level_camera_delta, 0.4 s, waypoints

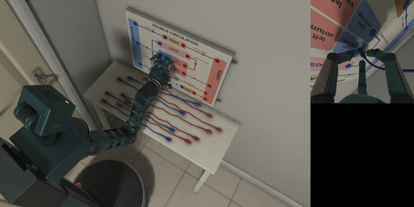R 2 957 806, 1 12 99, -99 13 -1, 27, tips 0 -22 152, 19 11 152, -19 11 152. Base. Camera 1262, -2 87 50, 100 2 0

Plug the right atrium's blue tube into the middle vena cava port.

R510496461500500500503t500499500i501500500m499501500
